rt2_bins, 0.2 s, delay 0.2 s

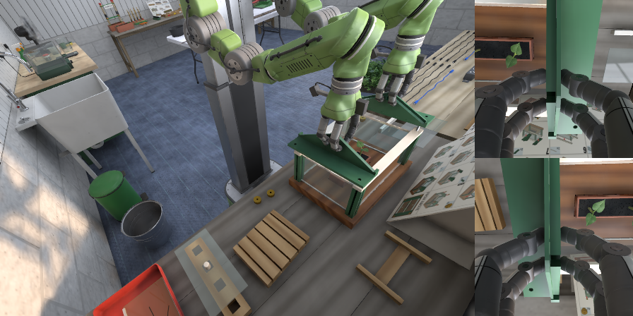R 519 -138 258, 1 -1 -100, 1 100 -1, 8, tips 18 -12 146, 18 12 146, -18 11 146, -18 -12 145. L 520 133 258, 0 0 -100, 1 100 0, 8, tips 18 11 146, 18 -13 146, -18 -13 146, -18 11 146. Base. Camera 751 -569 661, -64 36 -68, 61 77 -17

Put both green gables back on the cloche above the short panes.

0 128 132 127 127 128 128 255 128 128 128 128 128 128 128 128 128 128 128 128 128 124 127 128 128 128 255 128 128 128 128 128 128 128 128 128 128 128 128 128 128 128
